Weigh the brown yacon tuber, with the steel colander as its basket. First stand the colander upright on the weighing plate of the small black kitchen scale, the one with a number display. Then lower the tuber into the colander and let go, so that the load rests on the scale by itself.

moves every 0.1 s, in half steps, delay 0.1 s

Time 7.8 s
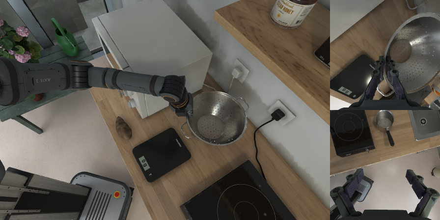C562 R518620162542590508525498403106e430616175 L524666335532594511595469491005e427622348

L498494499501500496500
hold
L496494499500500494500
hold
hold
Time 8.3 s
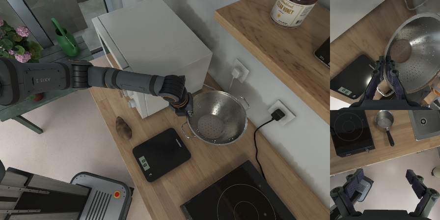C562 R519620162542590508525498403106e430616175 L524666335533594511594468491005e427621349

hold
L477494486
L457492473
L428492458
L406490448498498499500
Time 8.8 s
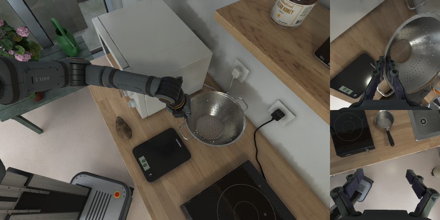C562 R519620162542590508525498403106e430616175 L520665332534593512594467491005e423620352

L385492442
L373492437496498501500
L367496434497498503500
L365500431497498503500
L365504431497496503500
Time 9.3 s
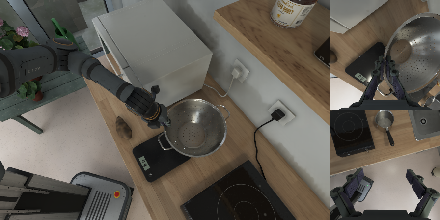C562 R518620162542590508525498403106e430615175 L499665322534593512594467493005e414612361

L370510433497496503500
L385514442497496503500
L405520451497496503500
L432524466
L456526477
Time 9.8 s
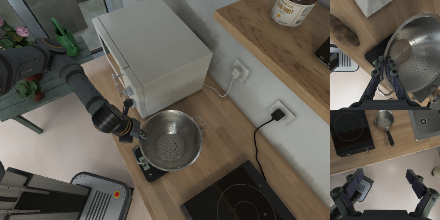C562 R518620162542590508525498403106e430615175 L477668310531594511595469496005e403613362

L476522488499498498500
L488518493
L493510498
hold
hold
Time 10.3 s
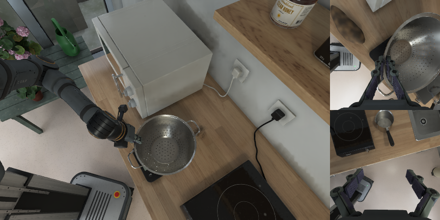C562 R519620162542590508525498403106e430615175 L473673308530595512595470497005e393623353

hold
hold
hold
L499496498
hold
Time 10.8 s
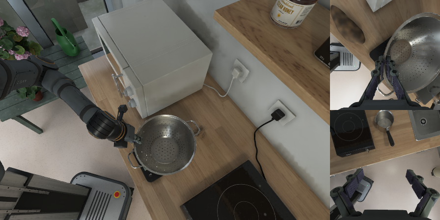C562 R518620162542590508525498403106e430615175 L473673308530595512595470497005e393623353

L499496498
hold
hold
hold
L498498499500500500534
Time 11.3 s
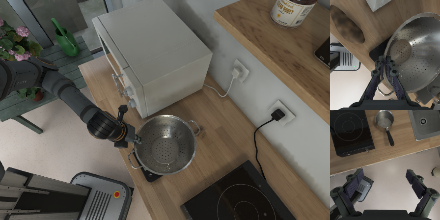C562 R518620162542590508525498403106e430615175 L474673308530595512595470497005e393624352

hold
hold
hold
hold
hold
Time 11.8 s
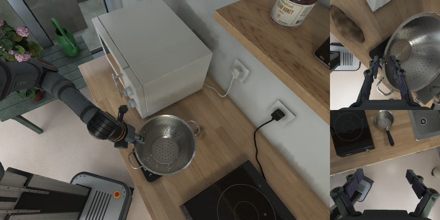C562 R518620162542590508525498403106e430615175 L474673308530595512595470497037e393624352

hold
hold
L494490500
L489474499
L483458499501498502503
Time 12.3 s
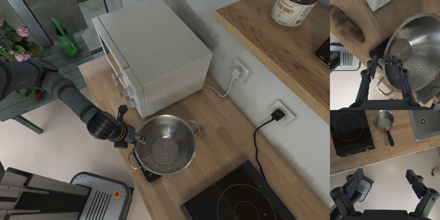C562 R518620162542590508525498403106e430615175 L473672308530595512595470497040e393623353

L477444500502494506500
L467442509503486512511
L460450520507476517500
L451472533509466518512
L444496543509460516500
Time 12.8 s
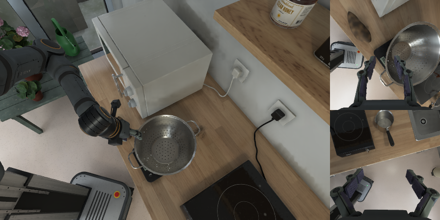C562 R518620162542590508525498403106e430615175 L468663309524596516597475504053e401614362

L437520549507454510518
L433542550506450505500
L435558548502450499520
L440568544501450496500
L451568539500456494515
